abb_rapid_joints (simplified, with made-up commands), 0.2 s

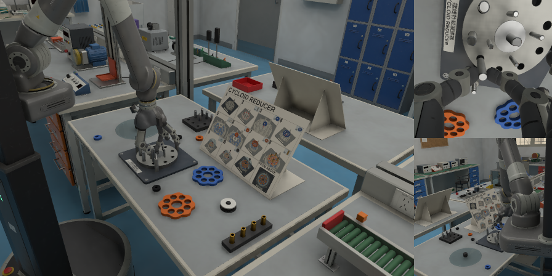R joints 54 33 -12 128 20 24 -85, 250 -375 95, 5 -1 -100, 99 -16 5, 8, tips 0 -17 175, 30 95 177, 0 14 178, -30 95 176. Torso joints 834. Base. Camera -510 -1119 722, 73 48 -48, 56 -83 2
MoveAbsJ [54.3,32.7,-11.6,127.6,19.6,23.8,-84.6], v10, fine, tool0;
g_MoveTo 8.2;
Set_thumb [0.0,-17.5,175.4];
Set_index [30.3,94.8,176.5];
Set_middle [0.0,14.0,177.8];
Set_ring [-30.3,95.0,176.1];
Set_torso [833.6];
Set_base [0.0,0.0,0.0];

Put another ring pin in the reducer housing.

MoveAbsJ [57.3,32.2,-8.7,129.1,22.2,20.6,-86.5], v60, fine, tool0;
g_MoveTo 0.0;
Set_thumb [0.0,-5.8,170.7];
Set_index [30.3,95.3,176.3];
Set_middle [0.0,-3.7,170.1];
Set_ring [-30.3,95.1,176.1];
